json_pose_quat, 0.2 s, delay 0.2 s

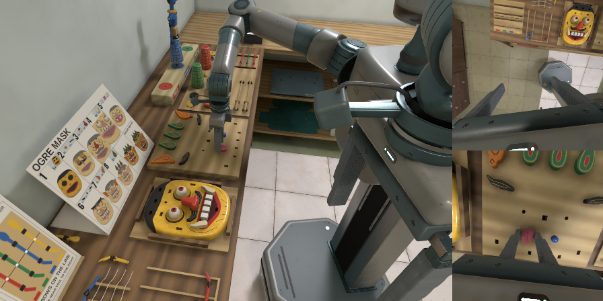R 483 -253 25, 0 0 -100, -26 -97 0, 40. L 376 435 469, 0 0 -100, 0 -100 0, 128. Base. Camera 564 604 795, -9 -73 -68, -99 11 2
{"right": {"position": [0.483, -0.253, 0.025], "rotation": [0.001, 0.992, -0.129, 0.001], "gripper": 0.040}, "left": {"position": [0.376, 0.435, 0.469], "rotation": [0.001, 1.000, 0.001, -0.001], "gripper": 0.128}, "base": [0.000, 0.000, 0.000]}

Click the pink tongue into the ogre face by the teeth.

{"right": {"position": [0.484, -0.254, 0.015], "rotation": [0.001, 0.991, -0.133, 0.001], "gripper": 0.041}, "left": {"position": [0.377, 0.434, 0.469], "rotation": [0.001, 1.000, 0.001, -0.002]}}
